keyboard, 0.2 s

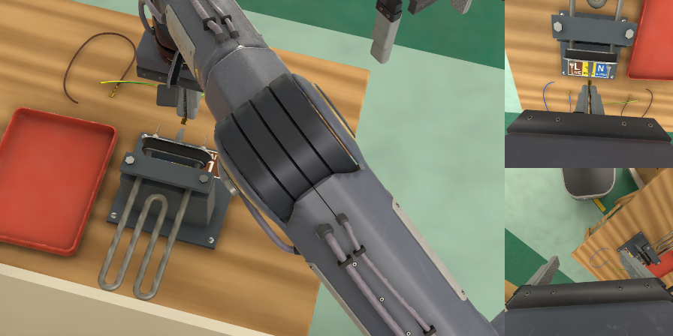R 217 699 601, 0 100 0, -79 0 -61, 110. L -43 900 623, 0 100 0, -97 0 25, 3. Camera 1012, 4 86 51, 100 -5 0

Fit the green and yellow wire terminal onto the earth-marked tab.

L> d1 s2 x3
